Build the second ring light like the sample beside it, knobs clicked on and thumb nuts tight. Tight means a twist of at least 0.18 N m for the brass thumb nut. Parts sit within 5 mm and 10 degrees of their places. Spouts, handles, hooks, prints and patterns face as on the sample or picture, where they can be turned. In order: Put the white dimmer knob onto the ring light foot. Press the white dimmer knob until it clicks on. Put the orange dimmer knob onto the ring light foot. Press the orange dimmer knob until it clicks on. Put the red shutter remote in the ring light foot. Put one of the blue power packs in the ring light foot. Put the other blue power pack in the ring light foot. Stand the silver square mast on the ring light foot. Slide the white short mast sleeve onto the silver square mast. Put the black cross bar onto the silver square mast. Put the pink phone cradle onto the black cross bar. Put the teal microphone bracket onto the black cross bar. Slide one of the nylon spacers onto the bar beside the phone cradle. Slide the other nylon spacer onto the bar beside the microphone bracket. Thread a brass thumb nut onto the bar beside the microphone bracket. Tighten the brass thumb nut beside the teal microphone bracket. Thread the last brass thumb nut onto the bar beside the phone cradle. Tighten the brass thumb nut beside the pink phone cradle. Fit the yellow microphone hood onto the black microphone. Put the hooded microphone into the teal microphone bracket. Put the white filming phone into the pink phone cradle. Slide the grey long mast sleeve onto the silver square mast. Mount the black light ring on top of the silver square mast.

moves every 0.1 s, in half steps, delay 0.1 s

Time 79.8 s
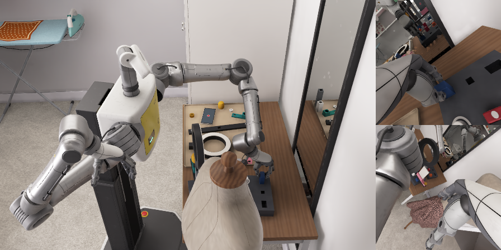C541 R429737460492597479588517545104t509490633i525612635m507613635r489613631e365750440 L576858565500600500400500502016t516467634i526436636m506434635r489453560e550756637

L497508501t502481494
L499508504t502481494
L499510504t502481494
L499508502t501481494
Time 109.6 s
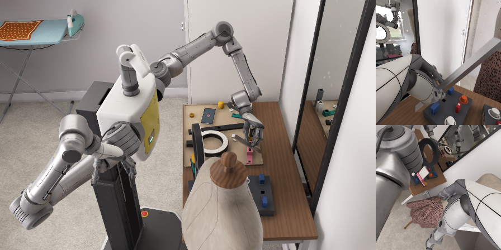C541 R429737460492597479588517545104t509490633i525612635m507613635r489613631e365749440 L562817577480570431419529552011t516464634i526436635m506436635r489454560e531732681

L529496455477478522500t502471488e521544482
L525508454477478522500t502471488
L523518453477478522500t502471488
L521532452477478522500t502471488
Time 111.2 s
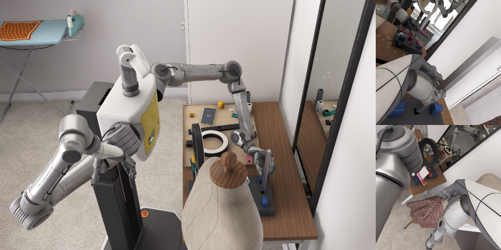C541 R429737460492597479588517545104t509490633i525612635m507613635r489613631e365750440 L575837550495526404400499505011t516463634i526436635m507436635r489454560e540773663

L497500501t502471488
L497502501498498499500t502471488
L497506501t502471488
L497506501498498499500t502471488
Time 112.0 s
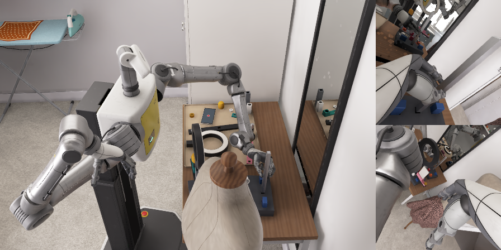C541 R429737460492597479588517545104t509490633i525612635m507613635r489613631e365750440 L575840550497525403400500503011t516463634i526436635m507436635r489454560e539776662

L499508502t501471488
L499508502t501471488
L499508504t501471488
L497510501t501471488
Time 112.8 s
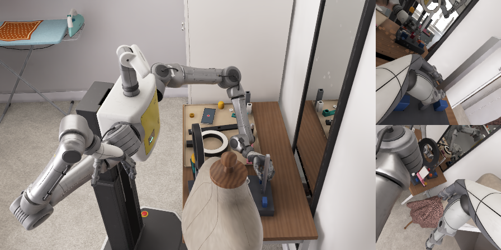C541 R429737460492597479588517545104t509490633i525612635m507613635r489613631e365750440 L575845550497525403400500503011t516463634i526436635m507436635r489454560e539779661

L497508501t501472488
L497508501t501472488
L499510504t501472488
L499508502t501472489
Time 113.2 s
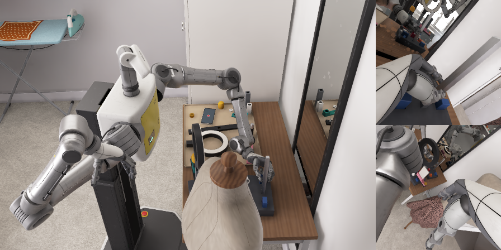C541 R429737460492597479588517545104t509490633i525612635m507613635r489613631e365750440 L575848550497525403400500503011t516463634i526436635m507436635r489454560e539781660

L499508502t501472489
L497508501t501472489
L497508501t501472489
L499504502t501472489
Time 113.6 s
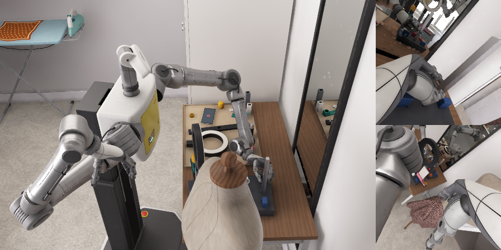C541 R429737460492597479588517545104t509490633i525612635m507613635r489613631e365750440 L575850550497524403400500503011t516464634i526436635m507436635r489454560e539783659

L499502504t501471489
L497502503t501471489
L497502501t501471488
Lt501471488
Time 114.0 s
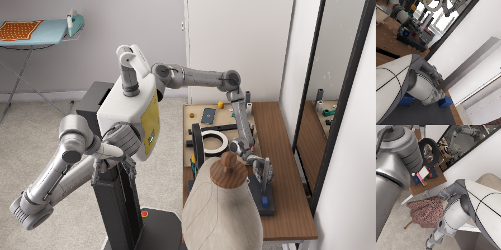C541 R429737460492597479588517545104t509490633i525612635m507613635r489613631e365750440 L575851550497524403400500503011t516463634i526436635m507436635r489454560e539783659

Lt501472488
Lt501472488
L499498502t501472488
Lt501472489
Lt501472489
Lt501472489
Lt501472489
Lt500472489
Lt500472489
Lt500472489
Lt500473489i497514495m500512494
Lt500487496i499507498m500506497
L497500501501500498500t500501500i501500500m499500500
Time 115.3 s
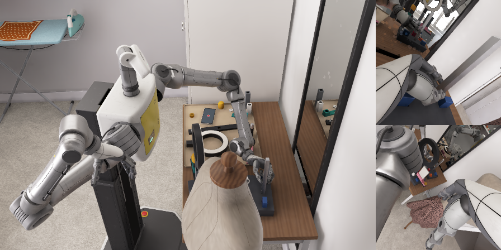C541 R429737460492597479588517545104t509490633i525612635m507613635r489613631e365750440 L575851550497525403400500503012t516464634i526436635m507436635r489454560e539783659

Li500499500m499500500
Lm500499500
Lt500500499i500499500
Lt500501500i500499500m500498500
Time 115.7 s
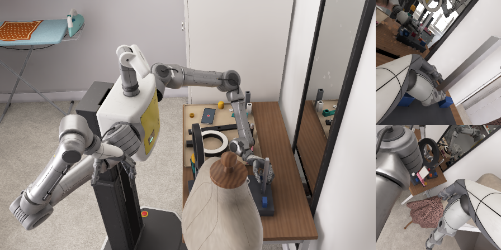C541 R429737460492597479588517545104t509490633i525612635m507613635r489613631e365750440 L575851550497525403400501503015t516466634i526434636m507434636r489454560e539783659

Lt499505500i500495500m500495500r500501501
Lt499507500i500493500m500493500r500502505
Lt499504500i500495500m500495500r500503507
Lr500502507
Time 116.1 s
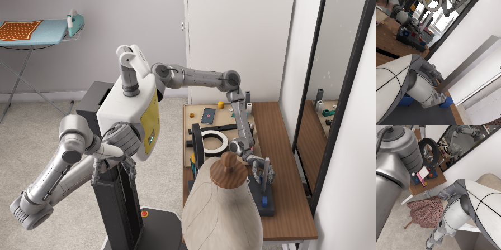C541 R429737460492597479588517545104t509490633i525612635m507613635r489613631e365750440 L575851550497525403400501503028t515472634i526428636m507428636r489456565e539783659

Lr500500505
Lr500500503
Lr500500502
L499498504
hold
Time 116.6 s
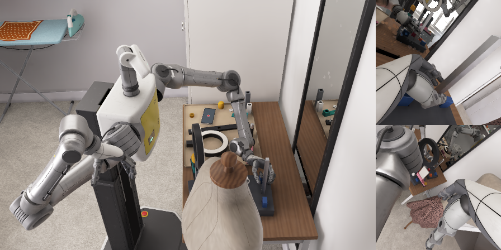C541 R429737460492597479588517545104t509490633i525612635m507613635r489613631e365750440 L575851550497525403400501503028t515472634i526428636m507427636r489457571e539783659

hold
L499498504
L498494512499498502500
L498488525
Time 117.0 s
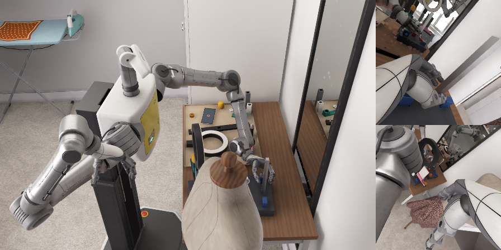C541 R429737460492597479588517545104t509490633i525612635m507613635r489613631e365750440 L575850551497525403400500503028t515472634i526428636m507427636r489457571e538783660

L499482546499490502500
L502476566501482504500
L507474581501472509500e474480563
L515474588500466511500t500501500i500499500m500499500e472478560
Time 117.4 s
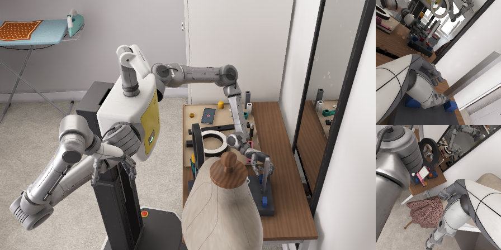C541 R429737460492597479588517545104t509490633i525612635m507613635r489613631e365750440 L576846563508526404400497491028t515472634i526428636m507427636r489457571e534779671

L516482586500464513500t499504500i500495500m500495500e472480554
L514486581500462511500t499507500i500493500m500493500
L507488577500462511500
L501488575500462511500
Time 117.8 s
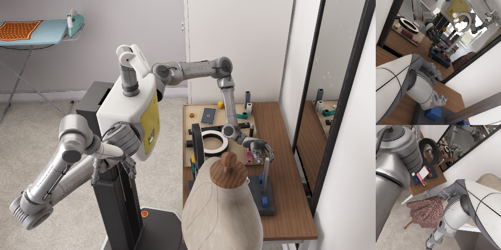C541 R429737460492597479588517545104t509490633i525612635m507613635r489613631e365749440 L580843581531528409407488464040t514478634i526421636m507421636r489457571e528775681

L500486572500464511500
L499488570502464511500
L498488565502462511500
L497488563500462511500
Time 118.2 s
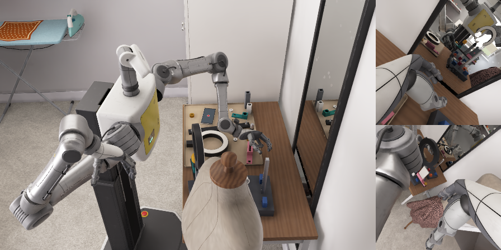C541 R429737461492597479588517545104t509490633i525612635m507613635r489613631e365749440 L581841596551533421421482441042t514479634i526420636m507420636r489457571e524772688

L497488563500462511500e491488514
L496488560500462511500e494488511
L496488560500462511500e495490507
L496488558502462511500
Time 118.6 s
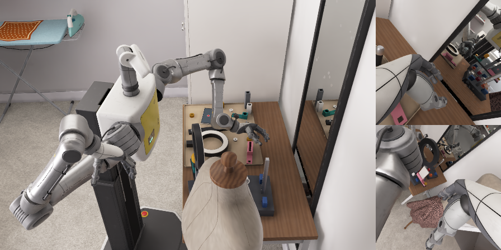C541 R429737460492597479588517545104t509490633i525612635m507613635r489613631e365749440 L581839610567539437442476422042t514479634i526420636m507420636r489457571e522770691

L499488557502462511500
L499488557502462511500
L499488557500462511500
L498486554500462511500
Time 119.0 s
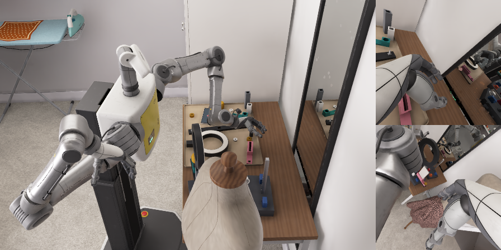C541 R429737460492597479588517545104t509490633i525612635m507613635r489613631e365749440 L581837623578547458467473410042t514479634i526420636m507420636r489457571e521767693

L498488554502462511500
L500488555503462510500
L502488556503462510500
L502488556500462511500
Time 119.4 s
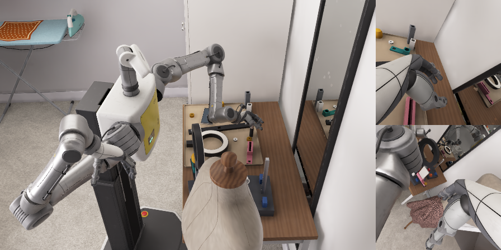C541 R429737460492597479588517545104t509490633i525612635m507613635r489613631e365749440 L581836636582554480494473404042t514479634i526420636m507420636r489457571e521765693

L500490555500462511500
L499490557502462511500
L501490558502462511500
L501492558502462511500
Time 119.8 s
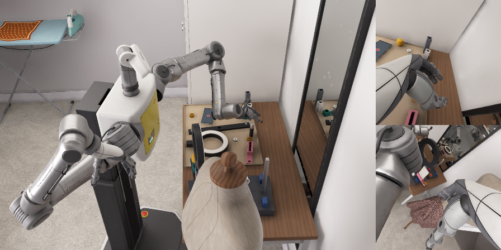C541 R429737461492597479588517545104t509490633i525612635m507613635r489613631e365749440 L581834649579561503522475406042t514479634i526420636m507420636r489457571e520762694

L500494559502460511500
L500496559502462511500
L500496561500462511500
L499498563502462511500
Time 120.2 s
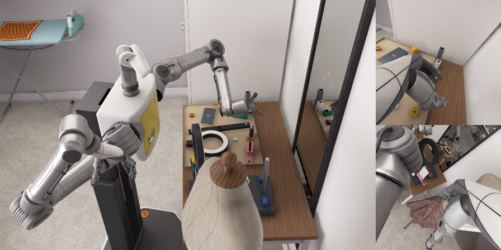C541 R429737460492597479588517545104t509490633i525612635m507613635r489613631e365749440 L580834662570567524549479416042t514479634i526420636m507420636r489457571e520760694

L498502565502462511500
L498506565502462511500
L496510566502462511500
L495516568502464511500
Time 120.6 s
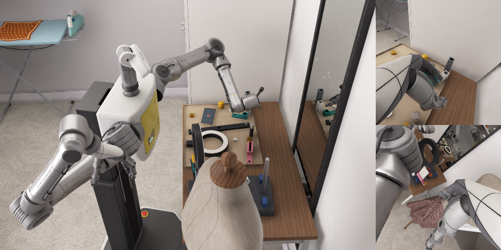C541 R429737461492597479588517545104t509490633i525612635m507613635r489613631e365749440 L579836677555572543572485432042t514479634i526420636m507420636r489457571e521759694

L492528565502464513500
L489540562502464513500
L486552557502464511500
L485560554500464511500
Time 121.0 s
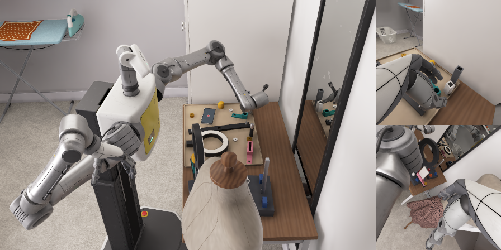C541 R429737461492597479588517545104t509490633i525612635m507613635r489613631e365749440 L577844691535576556588494454042t514479634i526420636m507420636r489457571e522764692

L487566544501468509500
L490564535502472507500
L493548521502480505500
L495530509501488504500
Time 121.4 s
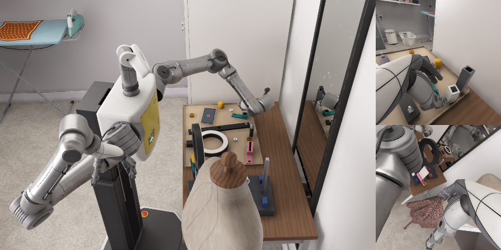C541 R429737461492597479588517545104t509490633i525612635m507613635r489613631e365750440 L574857699518577562596499473042t514479634i526420636m507420636r489457571e525773687

L497512503
hold
L497498501
hold
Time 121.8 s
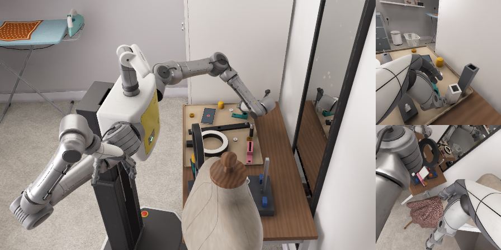C541 R429737461492597479588517545104t509490633i525612635m507613635r489613631e365750440 L574859699516577562597500475042t514479634i526420636m507420636r489457571e525775686

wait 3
L498498499
hold
hold
L502502507
L505506517
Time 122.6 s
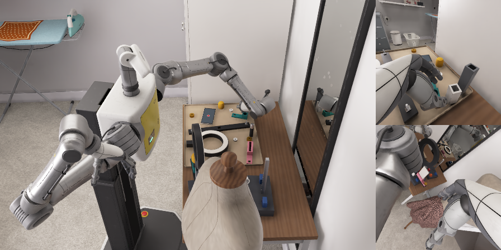C541 R429737461492597479588517545104t509490633i525612635m507613635r489613631e365749440 L574859699516577562597500475042t514479634i526420636m507420636r489457571e525775685

L507510528
L511516534501502498500
L510520533
L508522526
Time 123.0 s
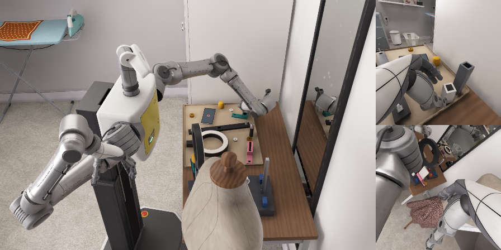C541 R429737461492597479588517545104t509490633i525612635m507613635r489613631e365749440 L576862705516577562597500474042t514479634i526420636m507420636r489457571e525777684

L504518518e506510489
L502514513
L500506506
hold
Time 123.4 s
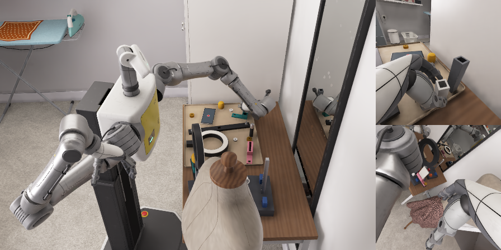C541 R429737461492597479588517545104t509490633i525612635m507613635r489613631e365750440 L577866709517577562597500474042t514479634i526420636m507420636r489457571e526779683

hold
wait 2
Lt501495500i500505500m500504500
Lt501494500i500506500m500506500
Lt501494500i500506500m500506500
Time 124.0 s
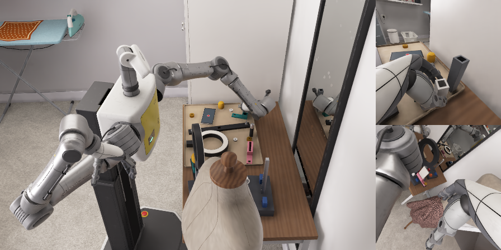C541 R429737461492597479588517545104t509490633i525612635m507613635r489613631e365750440 L577866709517577562597500474034t514475634i526425636m507424636r489457571e526779683

Lt501495500i500506500m500506500
Lt501496500i500506500m500506500
Lt501496500i500506500m500506500
Lt500499499i499502499m500501499
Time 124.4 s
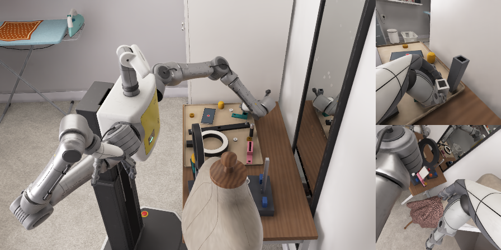C541 R429737461492597479588517545104t509490633i525612635m507613635r489613631e365750440 L577866709517577562597500474025t515471635i526430636m507430636r489457571e526779683

Lt501492498i499504498m500503498r500500499
Lt502484496i499507498m500506497r500500497
Lt502480495i499509498m500508497
L497492501t502481495r500500497
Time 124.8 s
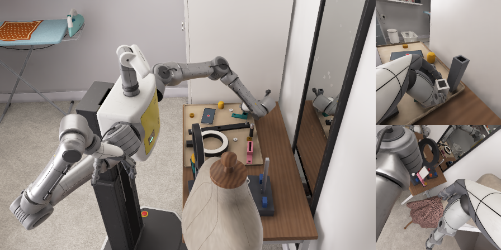C541 R429737461492597479588517545104t509490633i525612635m507613635r489613631e365750440 L577866709517577562597500474023t515469634i526431636m507430635r489457568e526779683

L497482501t502481495i498511497m499509497r500500497
L497466497t501482495r500500497
L497450490500504500500t501482495r500499497
L495438473500510500500t502481494r500499497
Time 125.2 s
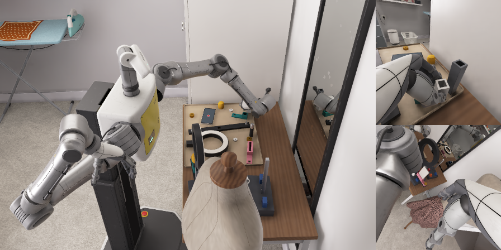C541 R429737461492597479588517545104t509490633i525612635m507613635r489613631e365750440 L577860708518577562596500473022t515470634i526431636m507431635r489456565e525775686

L493430449500514500500t501481494i499510497r500499497
L490428426500516500500t501481494e505444510
L489436411502518501500t501481495r500499498e523434489
L490444403501520503500t501481495e532432475
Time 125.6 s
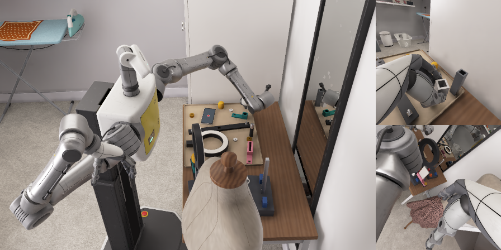C541 R429737461492597479588517545104t509490633i525612635m507613635r489613631e365749440 L576846694526576559592499461022t515469634i526431636m507431635r489455561e526763688

L489450400499522502500t501481495r500498499e535434468
L487456400499522502500t501481494e538432458
Re500498500 L487456400500524500500t501481494e543430445
L489456399500524500500t501481494e545428433
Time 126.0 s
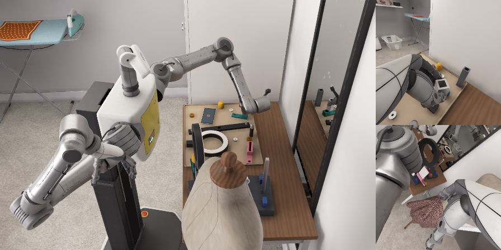C541 R429737461492597479588517545104t509490633i525612635m507613635r489613631e365749440 L574836672535576554584500446022t515469634i526431636m507431635r489453560e533748680

L489458399499524502500t501481495e540444434
L490458397499526502500t501481495e533450435
L489460399499528502500t501481494e531452430
L491460399499528502500t501481494e528460432
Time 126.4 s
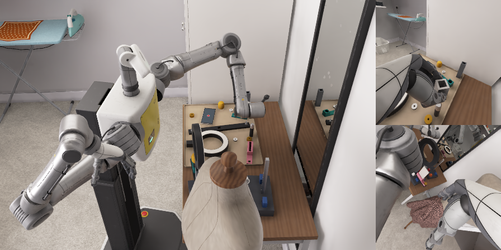C541 R429737460492597479588517545104t509490633i525612635m507613635r489613631e365750439 L572828650545577546572500430022t515470634i526431636m507431635r489453560e540737667

L493458400500528500500t501481494e527454423
L493460400500528500500t501481494e524456419
L493458400500528500500t501481494e519462422
L495458401499528502500t501481495e514456418
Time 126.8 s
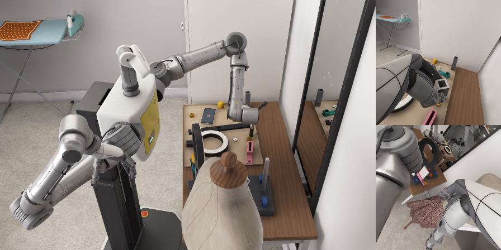C541 R429737460492597479588517545104t509490633i525612635m507613635r489613631e365749440 L572819628554576536556500417022t515469634i526431636m507431635r489453560e545728651

L496460403499528502500t501481495e510458417
L497460401500528500500t501481495e507468426
L499458402500528500500t501481494e501462420
L501458403500528500500t501481494e493450411
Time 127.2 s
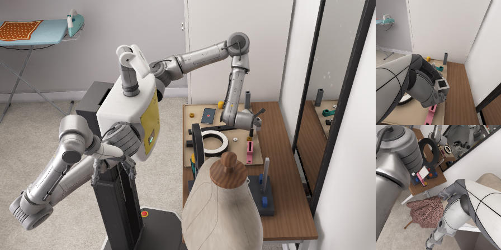C541 R429737460492597479588517545104t509490633i525612635m507613635r489613631e365749440 L572811606559577525537501407022t515470634i526431636m507431635r489453560e547719634

L501458403498526499500t501481494e490458420
L499460402497526501500t501481494e491472431
L501460403499524502500t501481494e491480435
L502458403500524500500t501481494e483468428
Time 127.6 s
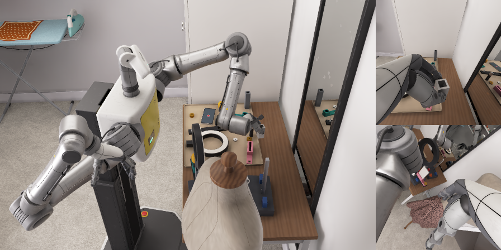C541 R429737460492597479588517545104t509490633i525612635m507613635r489613631e365749440 L572802584562577513520501402022t515469634i526431636m507431635r489453560e544712618

L502458403498524499500t501481494e473460420
L502460399498522499500t501481495e474468425
L502462399498520499500t501481495e481486434
L504470406498520499500t501481494e485498440
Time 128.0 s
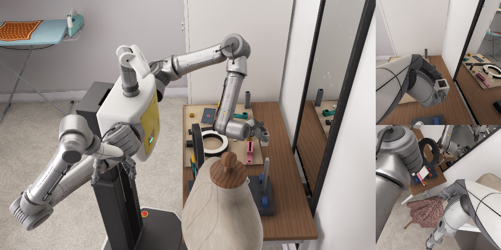C541 R428737460492597479588517545104t509490633i525612635m507613635r489613631e365749440 L573794562564577503504501400022t515470634i526431636m507431635r489453560e539705603

L504482417500516500500t501481494
L502496435500512500500t501481494
L499506460t500481494
L500510483498504499500t500481494
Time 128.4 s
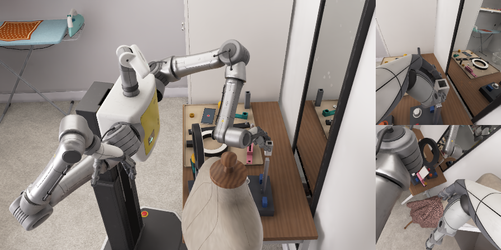C541 R429737460492597479588517545104t509490633i525612635m507613635r489613631e365749440 L574793547563577498496501400022t515469634i526431636m507431635r489453560e538707593

L499504497t500481494
Lt500481494
Lt500481494
Lt500481495
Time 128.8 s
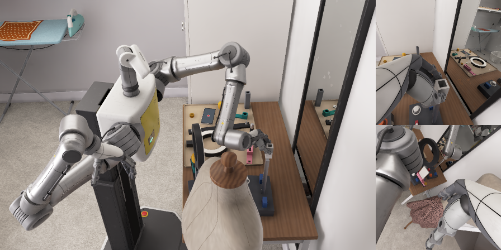C541 R429737460492597479588517545104t509490633i525612635m507613635r489613631e365749440 L574794547563577497495500400022t515469634i526431636m507431635r489453560e538708593

Lt500481494
Lt500481494
L498498506t500481494m500508497
Lt500481494
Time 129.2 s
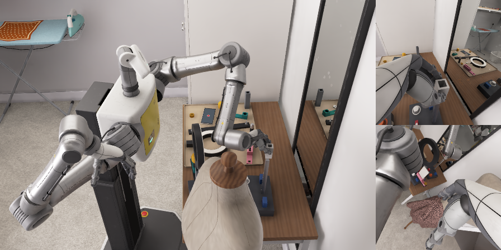C541 R429737460492597479588517545104t509490633i525612635m507613635r489613631e365749440 L574794547563577497495500400022t515469634i526431636m507431635r489453560e538708593

Lt500481494
Lt500481494
Lt500481494
Lt500481494
L497502503t500481494
L497504503t500481494
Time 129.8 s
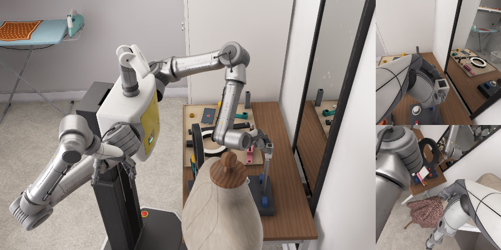C541 R429737460492597479588517545104t509490633i525612635m507613635r489613631e365749440 L574794547563577497495500400022t515469634i526431636m507431635r489453560e538708593

L499504504499498497500t500481494
L499504504t500481494
L496506505t500481494
L496508505t500481494
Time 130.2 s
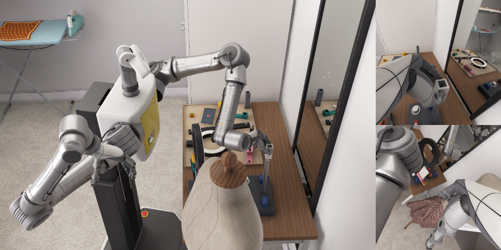C541 R429737460492597479588517545104t509490633i525612635m507613635r489613631e365749440 L574795547564576497496500400022t515469634i526431636m507431635r489453560e538709593

L496510505499498497500t500481494
L499510504t500481494
L499508504t500481494
L499508504t500481494
